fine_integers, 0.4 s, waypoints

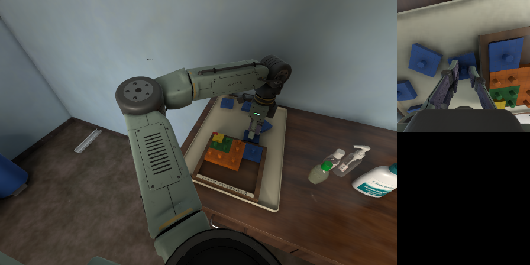R 726 -18 43, 0 0 -100, -98 22 0, 22. Base. Camera 231 27 516, 65 23 -73, 34 -94 0
72560,-1753,4328,19647,-24511,28,2226,0,0,0

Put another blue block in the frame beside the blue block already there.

72578,-1757,4010,19642,-24521,47,760,-6,-5,0
